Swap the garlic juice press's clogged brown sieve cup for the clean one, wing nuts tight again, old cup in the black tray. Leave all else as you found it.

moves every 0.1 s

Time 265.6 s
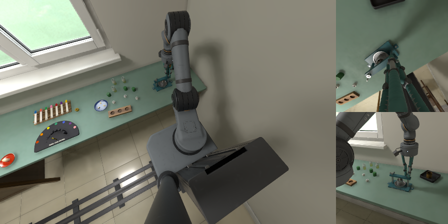C564 R501671422499600500586500552016e509562376

hold
hold
hold
hold
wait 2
R500501501
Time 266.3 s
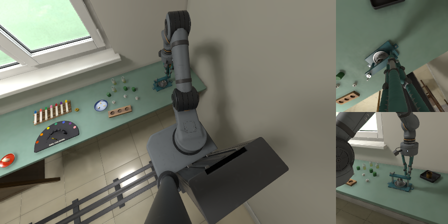C564 R501670422500600500586500552016e509561375

R499501502
R499501501
R499501499
R499500498
R500500498
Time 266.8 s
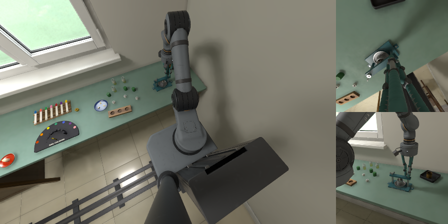C564 R501671422500600500586500552016e508561375

R502500499
R503500499
R503500500
R503500501
R502500502
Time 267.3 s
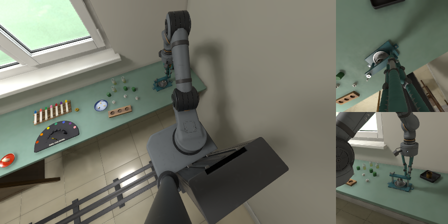C564 R501671422499600500586501552016e509561375

R501500503
R500500502
R499500502
R500502501
R501504500
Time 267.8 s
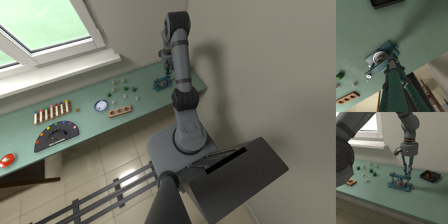C564 R501671422500600500586500552016e509562376

R501505500
R501505500
hold
hold
R500501500499521499500
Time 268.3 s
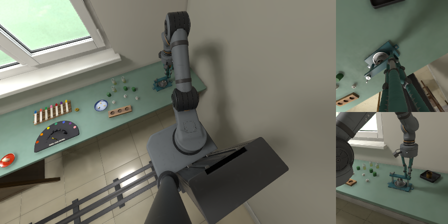C564 R501672422499600501586500552016e509562376

R501501500499538499532
R504500500499528499500
R507500501499510500500
R507500501500502500500
R503500501
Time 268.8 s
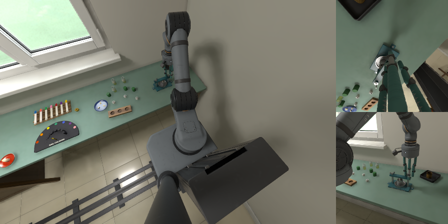C564 R503673422500600500599500517041e509562376

R500500505500496500500
R502500511500492500500
R506500516500488500500
R509500519500485500500
R516500517500482500500
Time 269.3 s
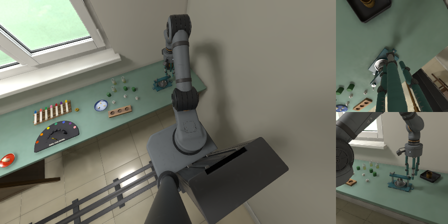C564 R505672428500600500594500533048e511566380

R521501511500479500500
R521501498501478500500
R514500486501477501500
R500499479500477501500
R487499479500477500500
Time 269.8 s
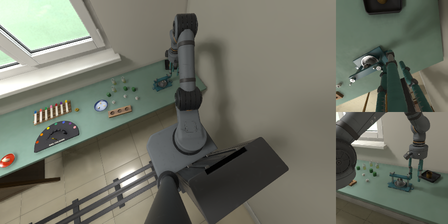C564 R512673426499600500573500568048e516564378

R474500488500477499500
R467500499500478500500
R470500514499478500500
R479501524499478500500
R492501528500477501500
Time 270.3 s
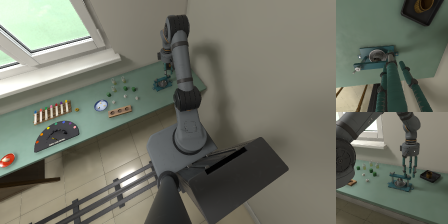C564 R499672428500600500539500592048e508567380

R505501526501477501500
R517500516501478501500
R521500503501478501500
R517500488500477501500
R509500477500477500500
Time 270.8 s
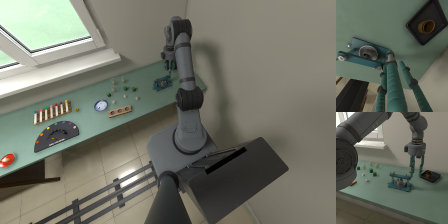C564 R505673433499600500497500600048e513571382

R494500473500478500500
R481499475500478500500
R471500486500477500500
R467500498499477500500
R472500511499477500500
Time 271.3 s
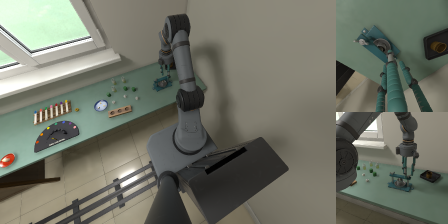C564 R497673424500600500459499591048e508565378

R482501520500478500500
R497501522500478501500
R510500518500478501500
R520500506501478501500
R523500493501478500500
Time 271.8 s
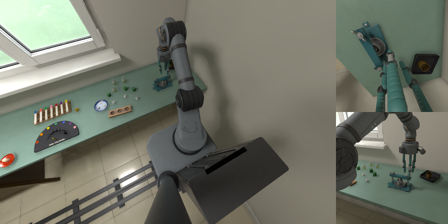C564 R495673432500600499423500564048e508572381

R517500483500480500500
R508500479500483500500
R501500481500487500500
R498499486500491500500
R500500491499495500500
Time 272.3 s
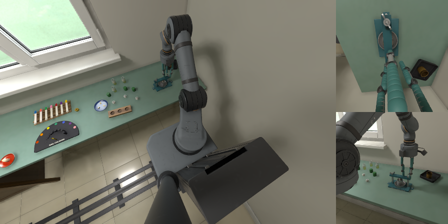C564 R499673423500600501408500539047e511565377

R504500495
R507501498
R507501499500500500460
R504500499500500500460
R500499500500500500460
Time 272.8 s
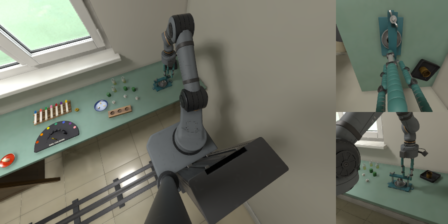C564 R501673422500600500407500537043e513564377

R499500500500500500460
R500500500500500500465
hold
hold
hold
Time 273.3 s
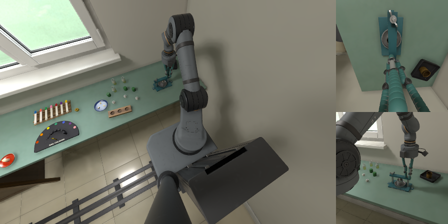C564 R501673422500600500407500537017e513564376

hold
hold
hold
hold
R500500500500511500500
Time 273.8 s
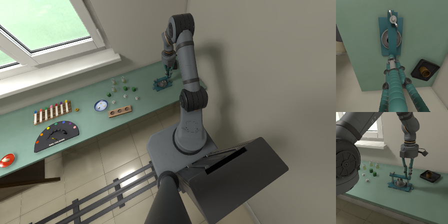C564 R501673422500600500407500537016e513564376

R500500499500524500500
R500500499500536499500
R500500499500543499500
R500500499500542499500
R501500499500537499500
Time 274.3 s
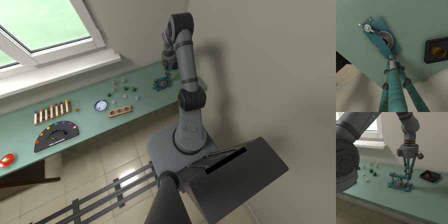C564 R501673422499600500448500585016e512563376

R501500499500535499500
R501500499499535499500
R501500499499535499500
R501500499499535499500
R501500499499535499500
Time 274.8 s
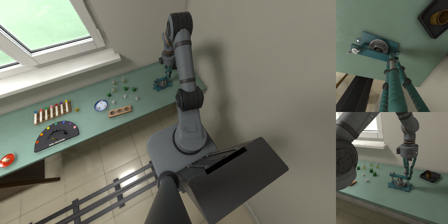C564 R501673421499600501510500600016e511563376

R500500500500500500500
hold
hold
hold
hold
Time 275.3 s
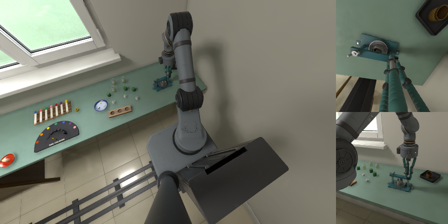C564 R501673422499600501510499599016e511562376

R500500500500499500516
hold
hold
hold
hold
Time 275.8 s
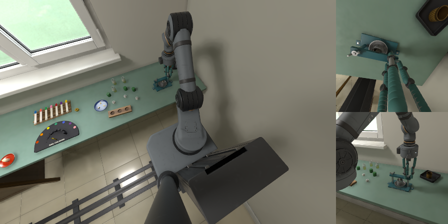C564 R501673422499600501510499600032e511563376

R500498500
R500494500
R500490500
R500487500500500500540
R501484496500500500540
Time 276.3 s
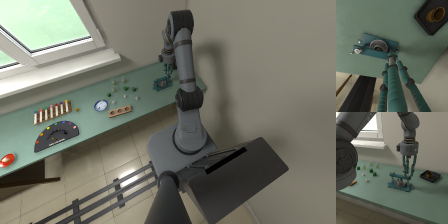C564 R501668421499600501509499600034e511561375

R502479491499500500540
R503473484499500499540
R505467477
R505466472
R505467471
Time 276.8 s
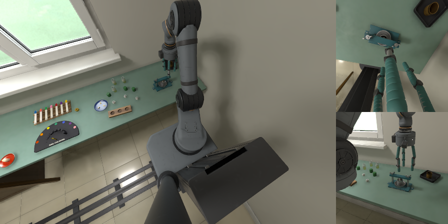C564 R503652411500600501509499600076e514549363

R505474477
R504482484498500499500
R502491491
R500497497
hold
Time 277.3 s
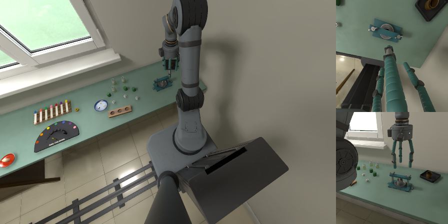C564 R504646404500600500509500600077e516544354

hold
R500500500
hold
hold
hold
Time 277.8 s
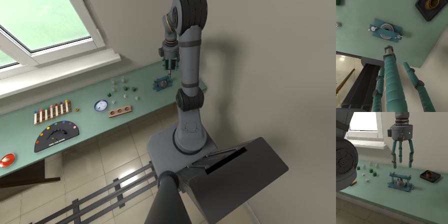C564 R504646404500600500509500600077e516544355

hold
hold
hold
hold
hold
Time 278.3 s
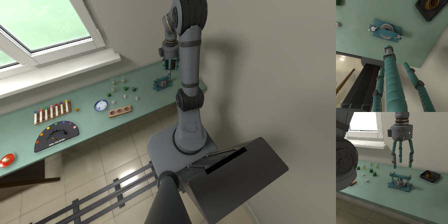C564 R504646404500600500509500600077e516544355

done
